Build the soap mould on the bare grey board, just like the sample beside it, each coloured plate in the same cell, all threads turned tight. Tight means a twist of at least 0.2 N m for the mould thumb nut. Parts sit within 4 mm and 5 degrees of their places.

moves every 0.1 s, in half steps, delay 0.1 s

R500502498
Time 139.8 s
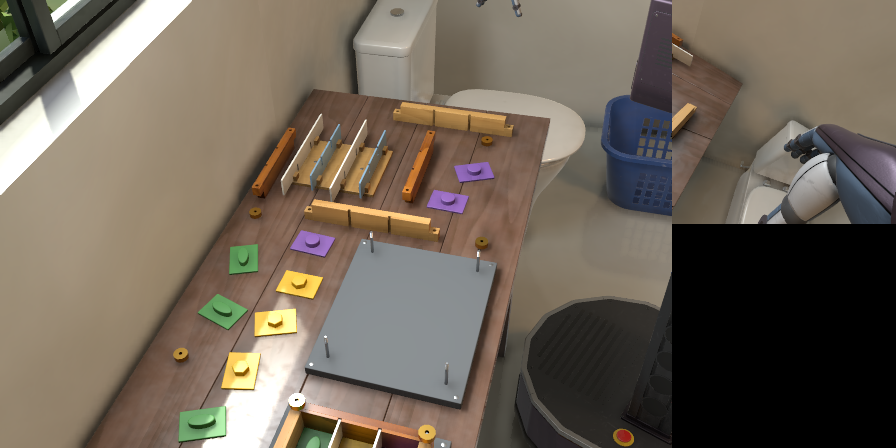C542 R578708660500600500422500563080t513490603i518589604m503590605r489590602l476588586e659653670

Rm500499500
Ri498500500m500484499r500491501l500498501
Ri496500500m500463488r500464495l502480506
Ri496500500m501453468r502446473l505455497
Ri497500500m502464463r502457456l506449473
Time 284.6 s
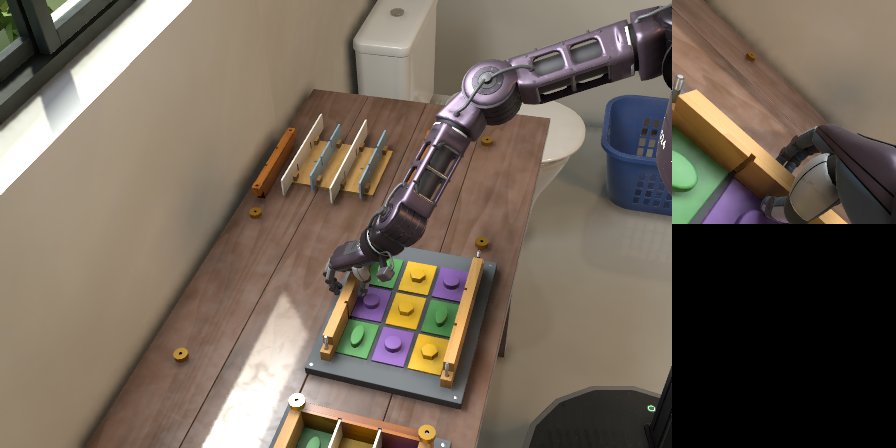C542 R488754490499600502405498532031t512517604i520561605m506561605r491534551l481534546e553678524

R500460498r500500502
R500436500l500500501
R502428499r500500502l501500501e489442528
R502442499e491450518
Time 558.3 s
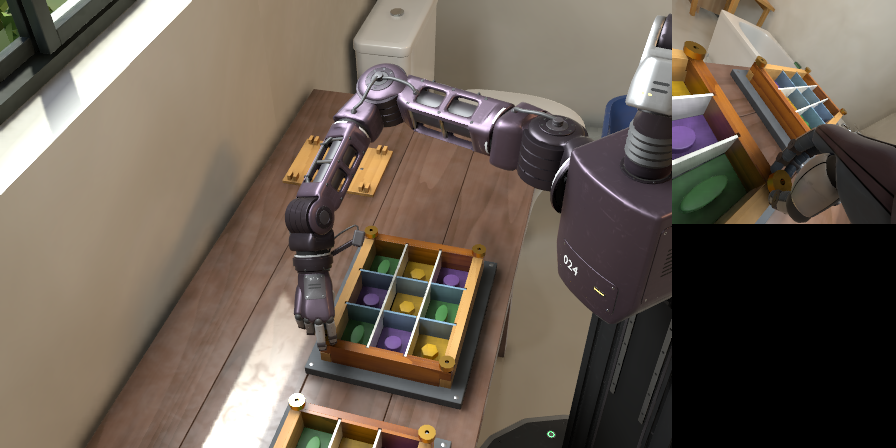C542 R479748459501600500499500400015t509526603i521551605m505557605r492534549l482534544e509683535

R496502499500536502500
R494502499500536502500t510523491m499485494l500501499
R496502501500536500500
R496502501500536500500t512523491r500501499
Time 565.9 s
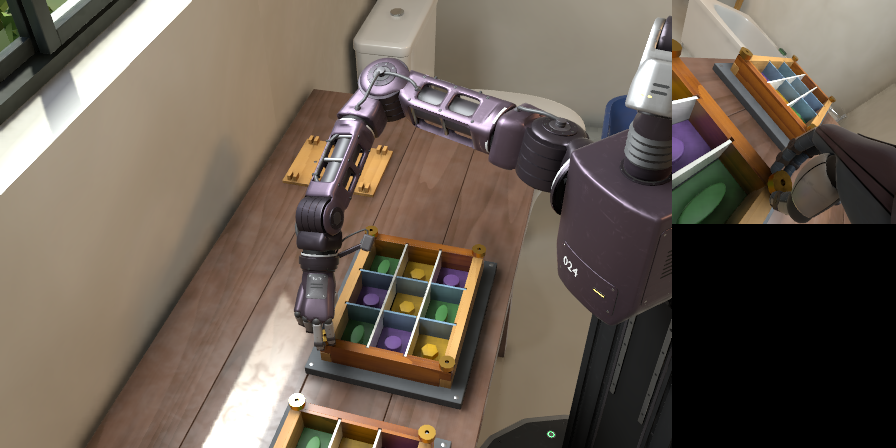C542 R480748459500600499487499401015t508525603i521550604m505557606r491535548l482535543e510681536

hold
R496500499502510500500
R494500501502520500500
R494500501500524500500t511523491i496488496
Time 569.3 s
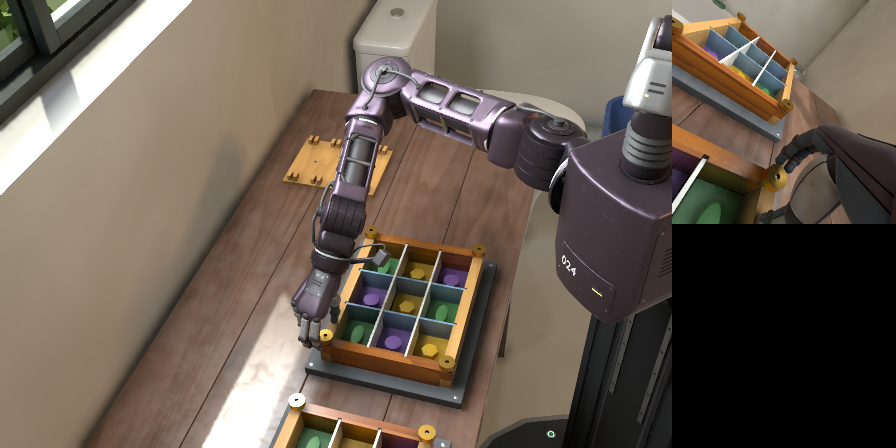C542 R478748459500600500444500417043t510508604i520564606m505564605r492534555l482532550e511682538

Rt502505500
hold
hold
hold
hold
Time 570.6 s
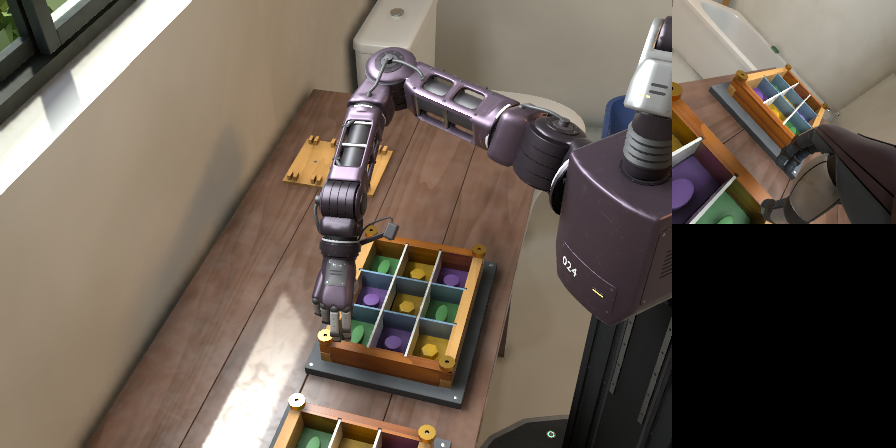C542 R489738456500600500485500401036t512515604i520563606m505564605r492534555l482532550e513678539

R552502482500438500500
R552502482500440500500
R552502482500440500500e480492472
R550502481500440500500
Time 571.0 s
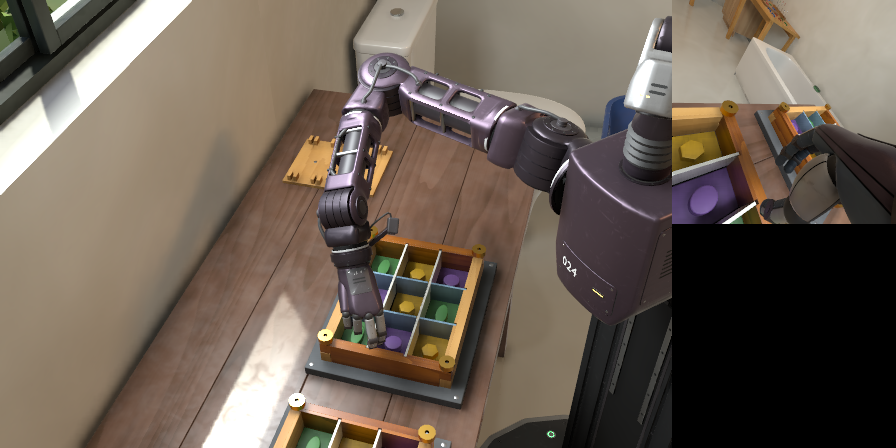C542 R500738452500600500531500405036t512515604i520563606m505564605r492534555l482532550e508678534

R550502481500440500500
R552502482500440500500
R552502482500438500500
R552502482500440500500
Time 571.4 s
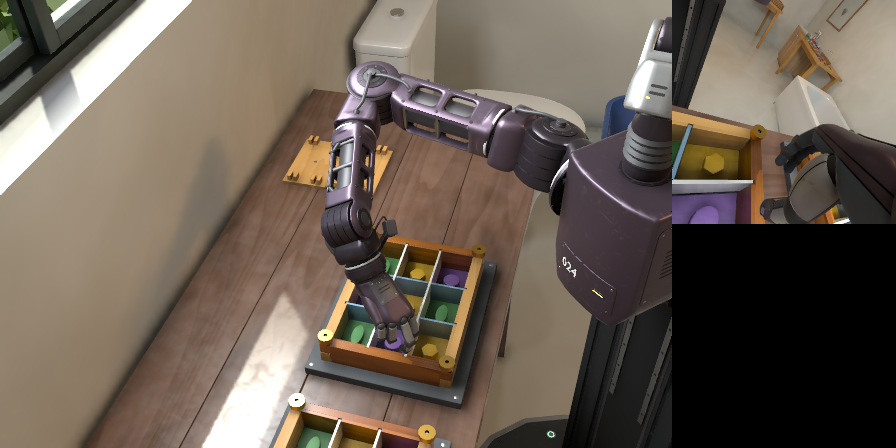C542 R509738449500600500563500422036t512515604i520563606m505564605r492534555l482532550e505678529

R552502482500440500500e474492446
R551502484500440500500e475490442
R552502482500440500500e476492440
R551508484500442500500e478498439
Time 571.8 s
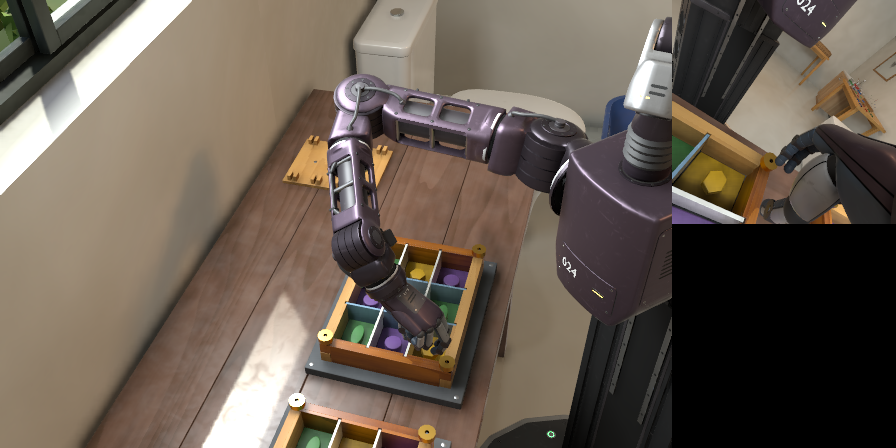C542 R520738445500600500591500460036t512515604i520563606m505564605r492534555l482532550e498677515

R547526485500448500500e480508438
R536544488502458500500e483516442
R520546493500476500500e491516463
R509538496e497514487
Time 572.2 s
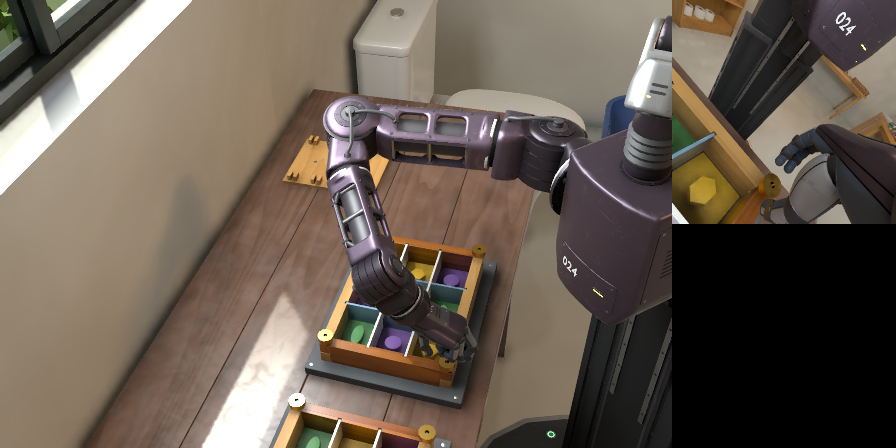C542 R527744443500600500599500487036t512515604i520563606m505564605r492534555l482532550e495680505

R504522499
R502508500
hold
hold
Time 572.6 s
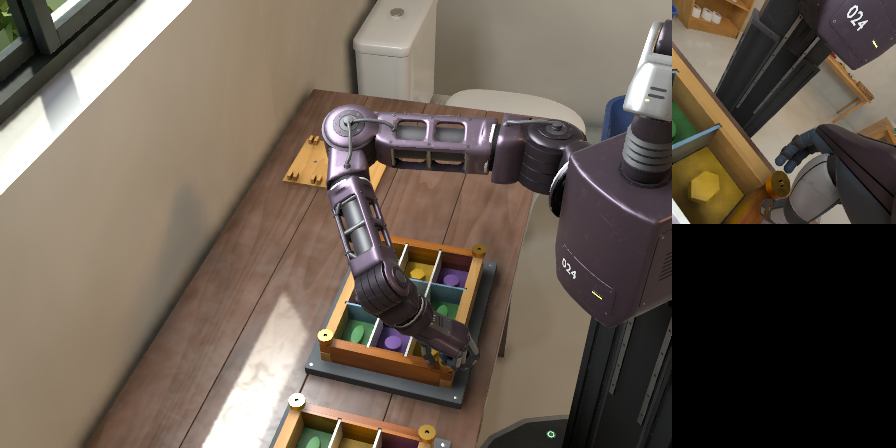C542 R527747443500600500599500488036t512515604i520563606m505564605r492534555l482532550e494682503

R501502496502500500500t500505500i500494500m500495500
R501504496
Ri500494500m500495500
R500502498500502500500t500504500i500494500m500495500
R500502500500512500500t500504500i500494500m500495500
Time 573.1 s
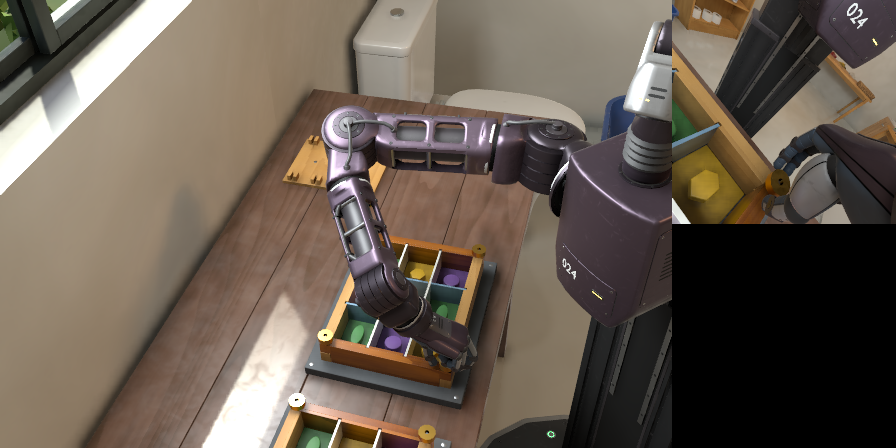C542 R527748443500600501599500488027t513519604i520558606m505559605r492534555l482532550e494682503

R502502499500522500500t500504500i500496500m500495500
R502502500500528500500t500505500i500499499m500500499
R500502498500532500500t501505499i499495499m500497499
R500502498500534500500t502515495i498491497m499492496r500500498l500501498
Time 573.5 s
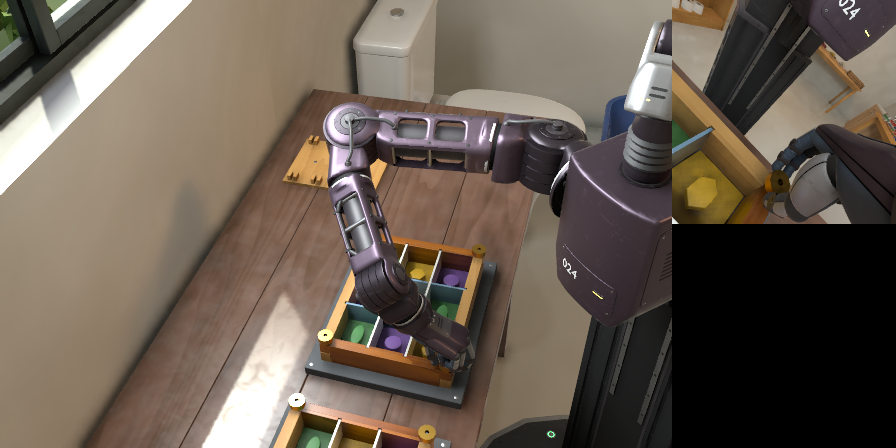C542 R527748443500600500596500473021t512522605i521555606m506557606r492534555l482532550e495683507

R500502498500534500500t503523491i498486495m499486495l501500498
R500500498500530500500t503518494i498489496m499490496r500500497l501500498e508488527
R501500496500526502500t503519494i498489497m500489496l501500498
R501500496500516502500t504521492i497488496m500487495r500500498
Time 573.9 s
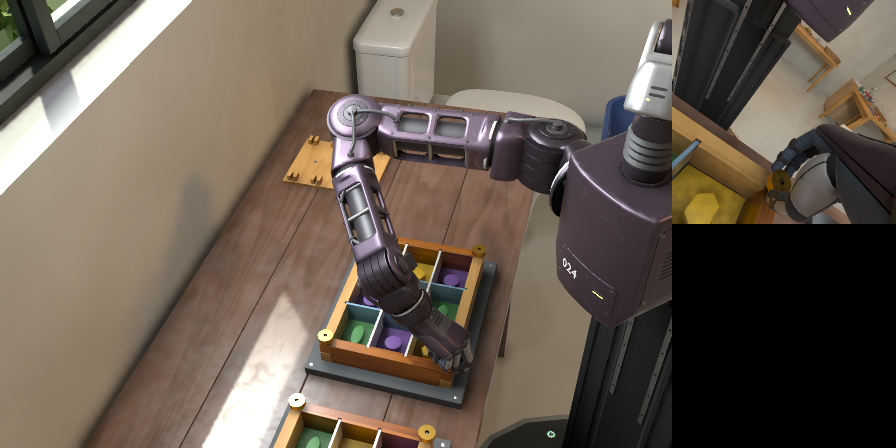C542 R527748443501600500589500455017t511525604i521552605m505555605r492534553l483533548e496682511

Rt505524490i497487495m500486494r500500498l500500498
Rr500500498l500500498
Rr500500498
R499500496500500500500t506524491m498486494r500500498l500500498
hold
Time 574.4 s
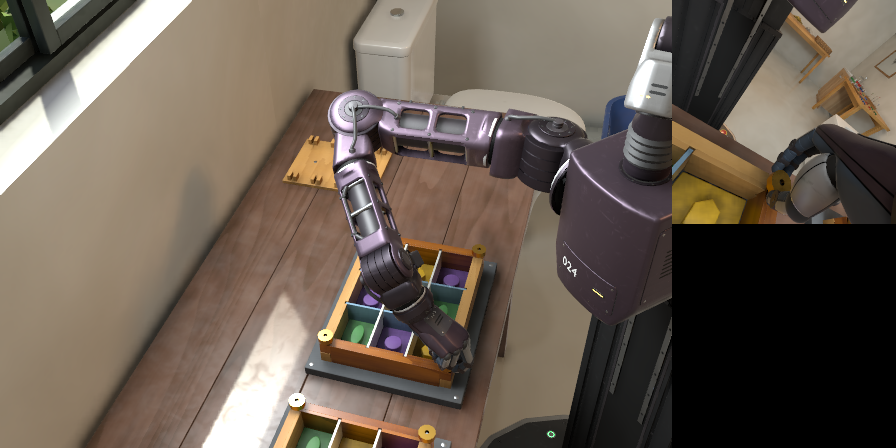C542 R527748443500600500586500449016t511525604i520552605m506555605r492534550l482533545e497682513

hold
R497502495500510500500r500501498l500501499
R498502493500518500500
R498500493500524502500
R497500495500524502500
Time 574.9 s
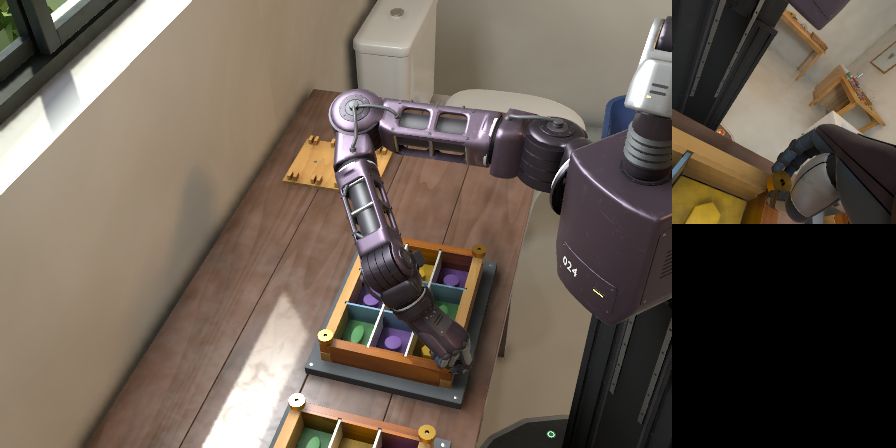C542 R528748443501600501582500443016t511525604i520551605m505555605r492535548l482534543e497681514

R498500493500526500500
R496500493500524500500t508524491i498489496r500501499l500501499e506488516
hold
hold
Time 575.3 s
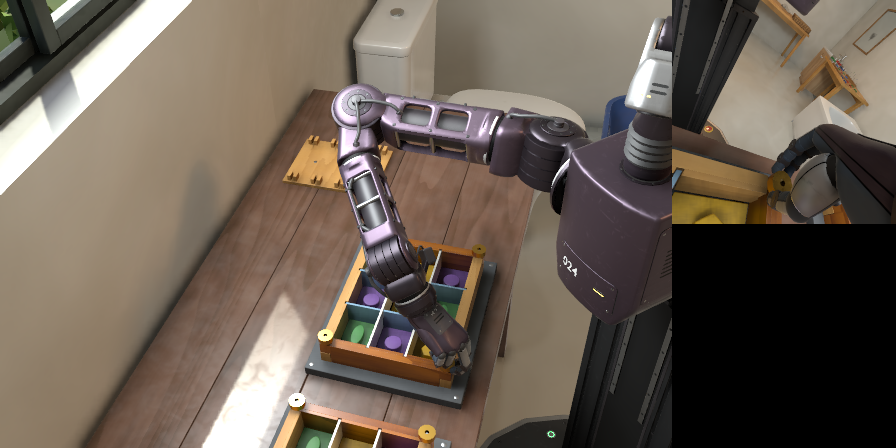C542 R528748443501600501573500432016t510525604i520551605m505555605r492535547l482534543e498681516

hold
R494500492500508502500
R494500492500514502500
R494500492498516501500
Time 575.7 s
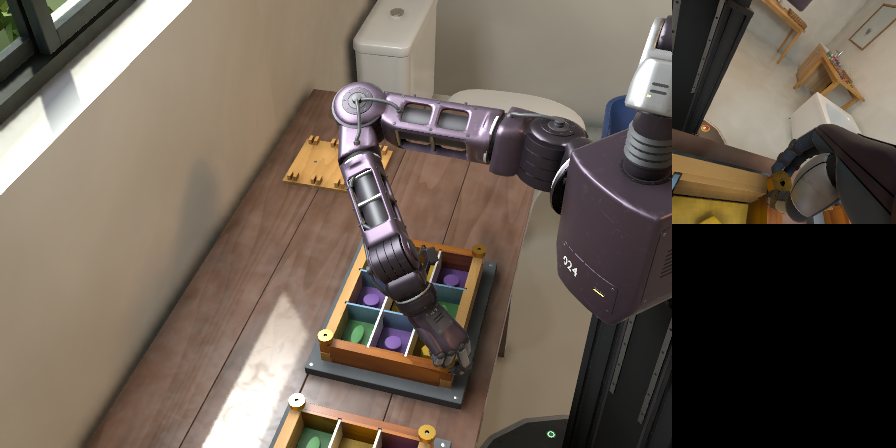C542 R528748443500600501570500429016t511525604i520551605m505556605r492535547l482535542e499680517

R494502492498514500500
R494502492500514500500
R494500492500514500500t508524490r499501500
R494500492500510502500
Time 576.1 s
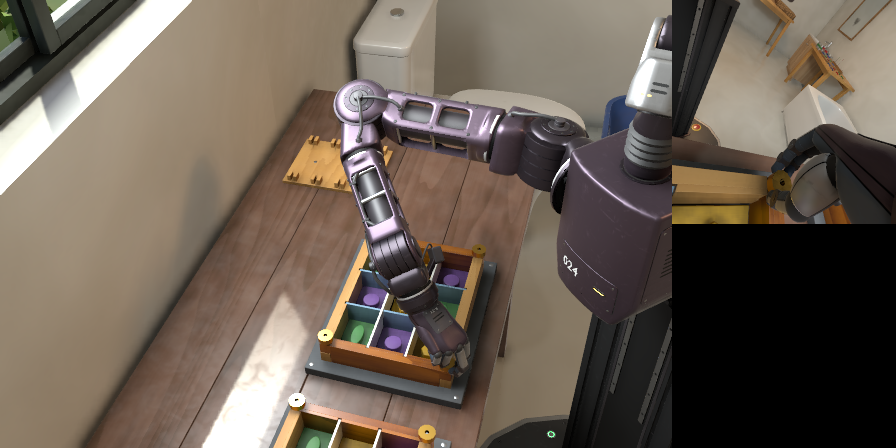C542 R528748443501600501563500423016t511525604i520551605m505556605r492536547l482535542e499680518

hold
hold
hold
R492500492500508502500e502484500
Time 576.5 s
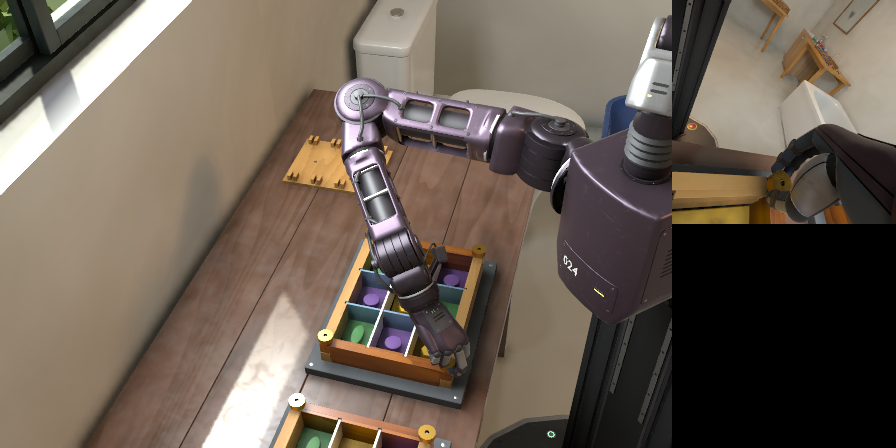C542 R528748443501600500561500421016t511525604i520551605m505556605r491536547l482535542e499680519

R492500492500514502500e503484505
R492500492500518500500
R491500494500518500500
R491502494500516502500t509524490m499485493
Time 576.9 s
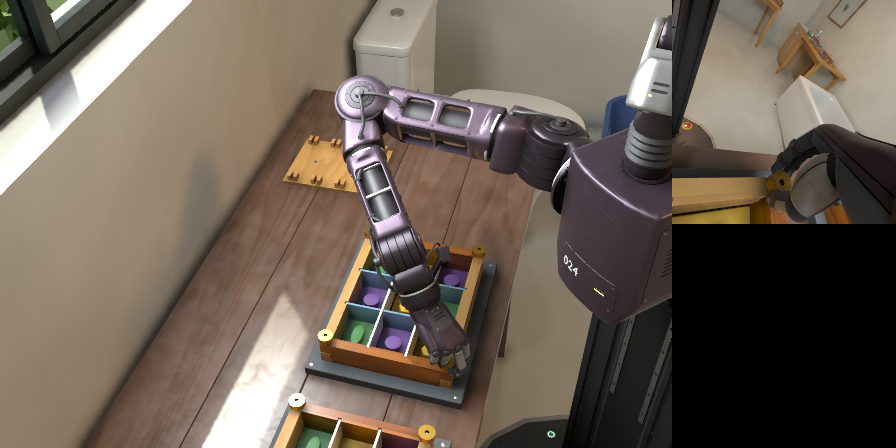C542 R528748443501600501556500417016t511525604i520551605m505556605r491536547l482535542e499679519

R492502492500516502500
hold
hold
hold
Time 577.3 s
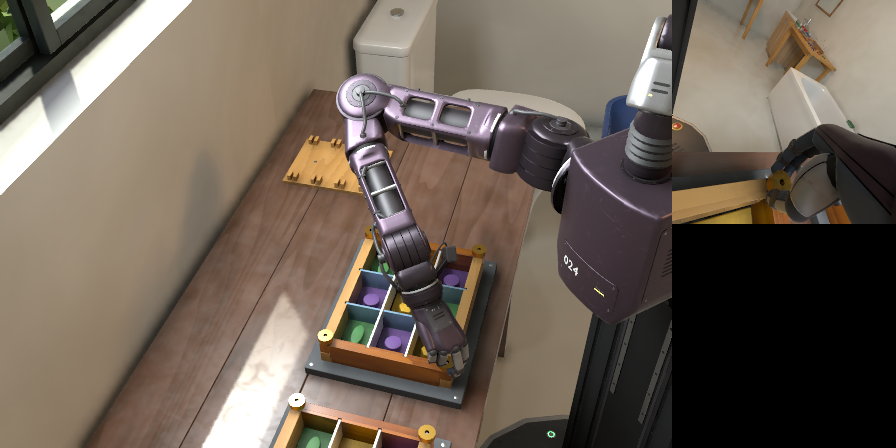C542 R528748443501600500548500413016t512525604i520551605m505556605r491536547l482535542e500679520

R491500494500508502500
R491500494500514502500
R491502494500518502500
R491502494500518502500
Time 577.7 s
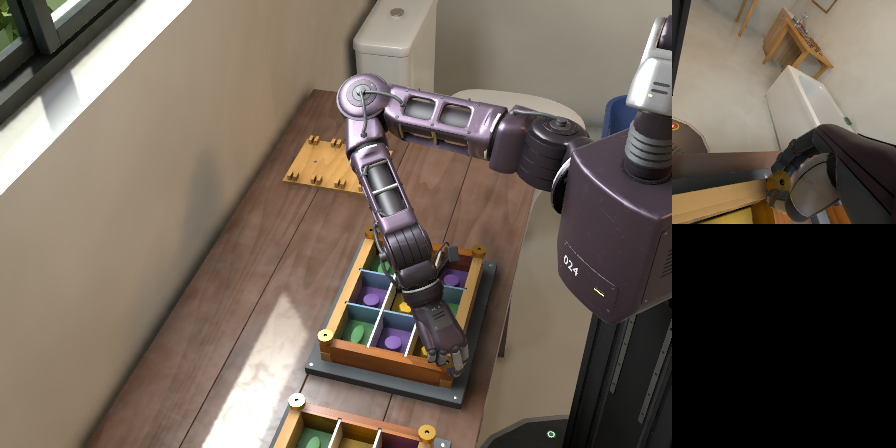C542 R528748443501600500544500410016t512525604i520551605m506556605r491536547l482535542e501680521

R491502494500518502500
R491502494500516502500
R491500494500512500500
hold
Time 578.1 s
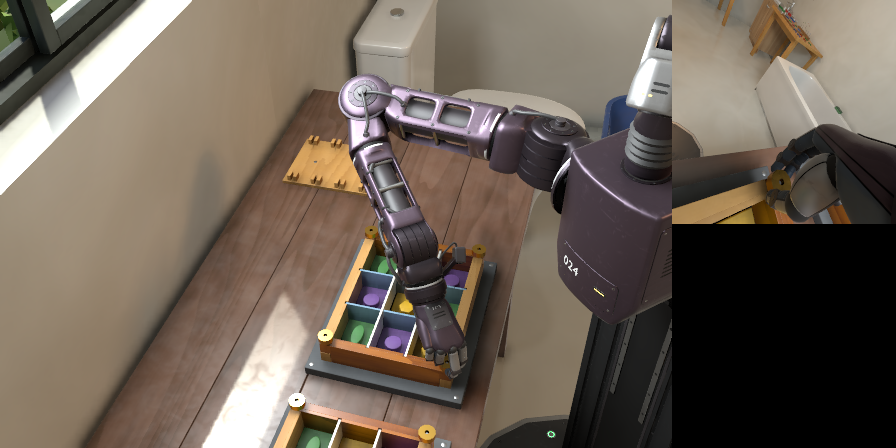C542 R528748443501600500535500406016t512525604i521552605m505556605r491536547l482535542e501681523

hold
R493502494500506502500
R493502496500512502500
R493502496500514502500
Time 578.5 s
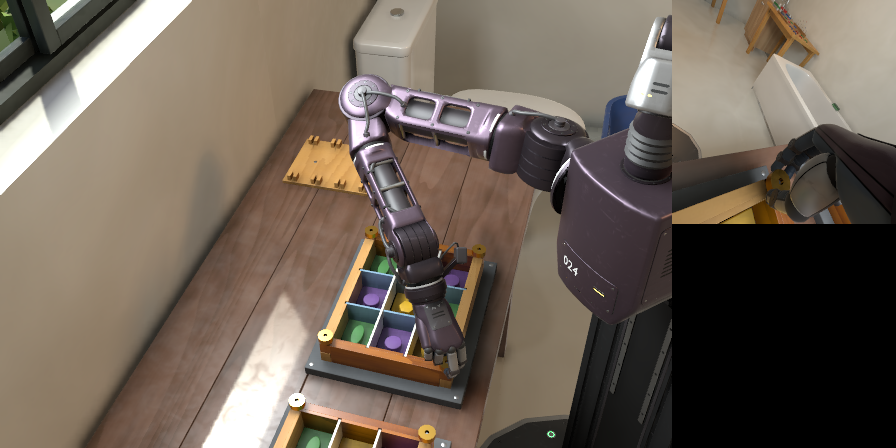C542 R528748443501600500533500406016t512525604i521552605m505555605r491536547l482535542e501681523

R493502496501514502500
R493502496501514502500t510524490i497487495
R493502494500514502500
hold
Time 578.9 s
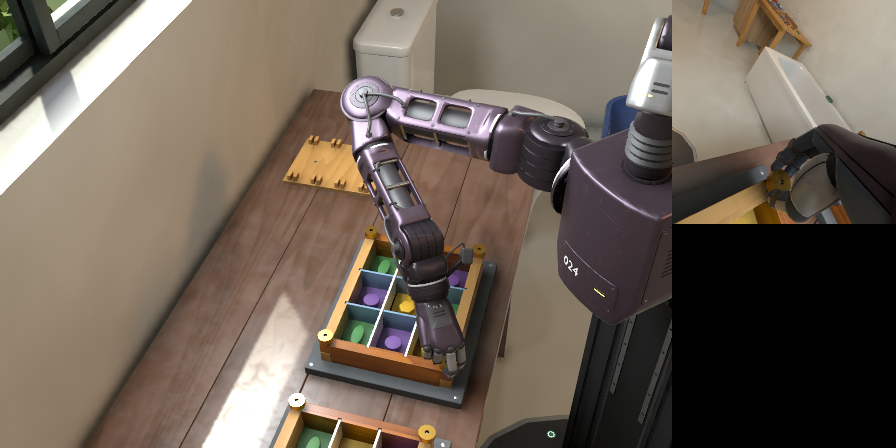C542 R528748443501600500525500403016t511525604i521552605m505555605r491536547l482535542e502683524

hold
hold
R495502497502502500500t506513496i497493498m500493497
Rt500501500i500500501m500500501
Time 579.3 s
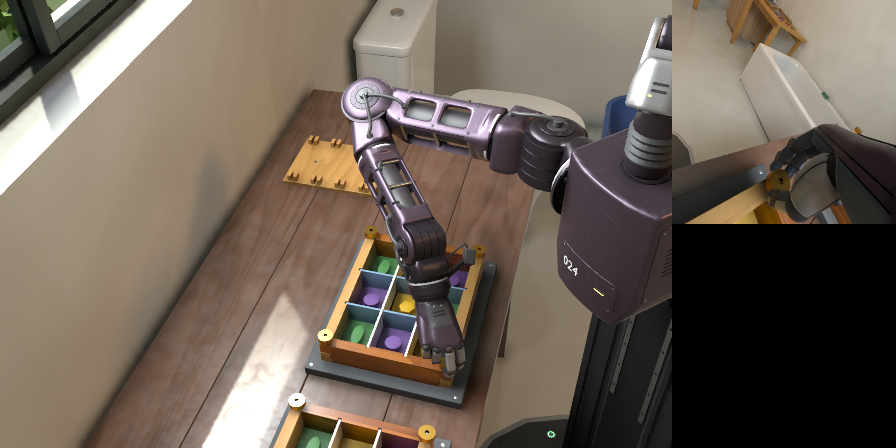C542 R527748443501600499522499402016t511525604i522552605m505555605r491536547l482535542e502684525

Rt500498500i500502500m500502500
Rt500496500i500504500m500504500
Rt501490500i501512499m500510499r500500501l500500501
R499502498t501488500i499514499m500510500r501497503l500499502
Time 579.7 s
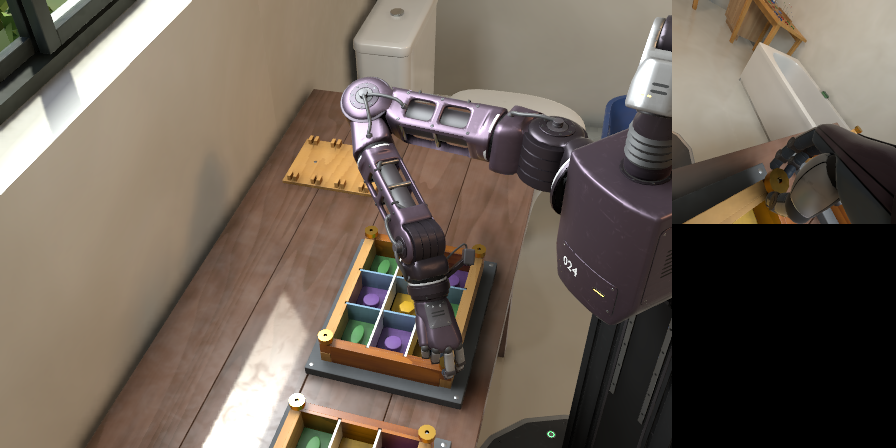C542 R527748442501600500522500402023t511522604i523556606m505559605r491536547l482535542e502683525

Rt502491500i497511499m500506500r500499504l501498505
Rt501496500i497504500r500498504l501499503
Ri498499500r500500505
Rl500500501
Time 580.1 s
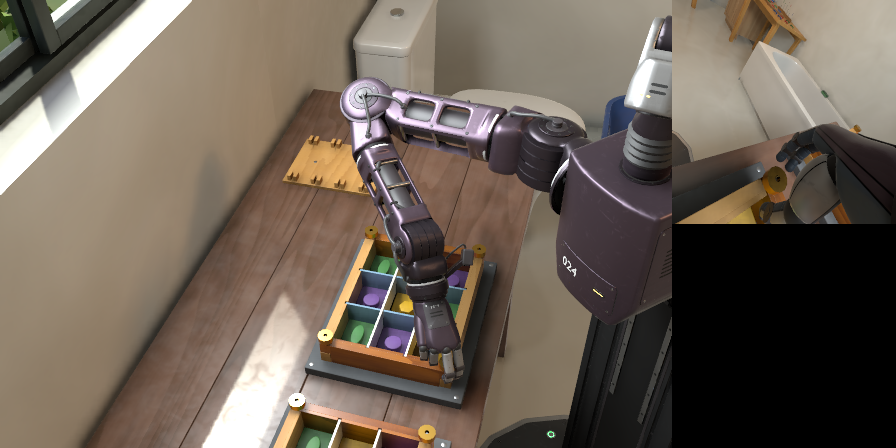C542 R526748442501600500521500402043t512512604i521568605m505566605r491534551l482533546e502683525

R502492499500496500500
R502472499500490500500r500500502l500500501e502462500
R502450499500478500500l500500501e504444501
R502438499501462502500l500500501
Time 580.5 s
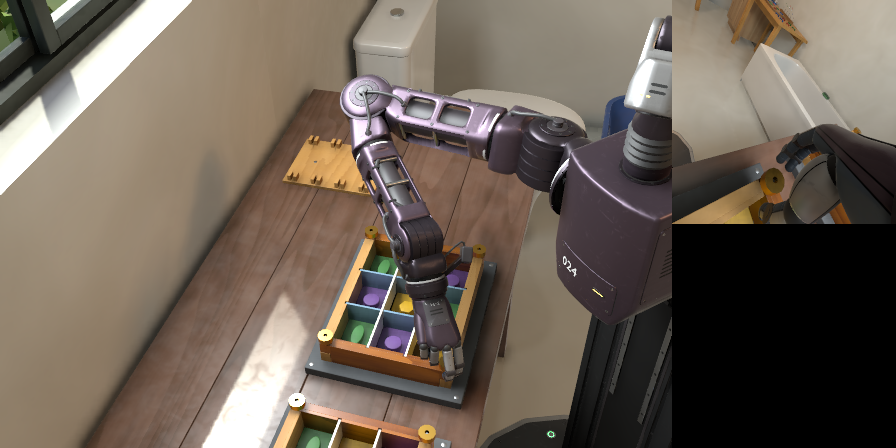C542 R526745442501600500524500403042t512512604i520567605m505566605r492534555l482533547e502681525

R501430496500452500500l500500501
R501426496500448500500l500500501
R503424497500446500500l500500501
R504428499500446500500
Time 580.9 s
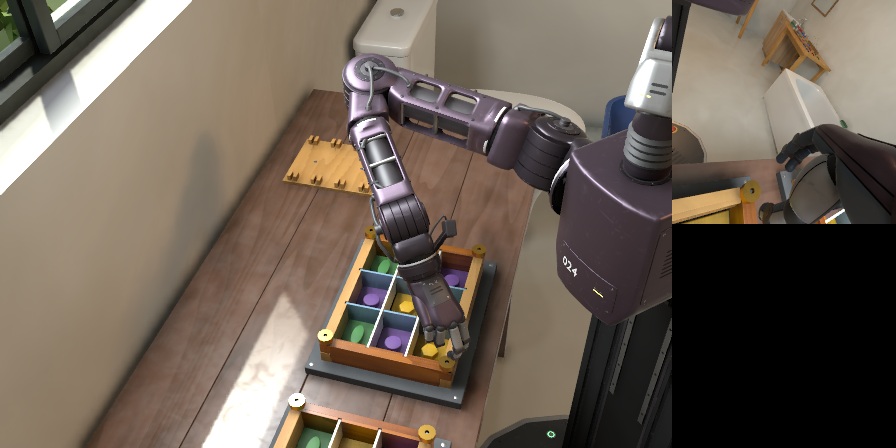C542 R526731442500600500551500414042t512512604i520567605m505566605r492534556l482533548e503671524

R504436499500452498500l501500501
R502450499500462498500
R502470499500476498500
R502488499
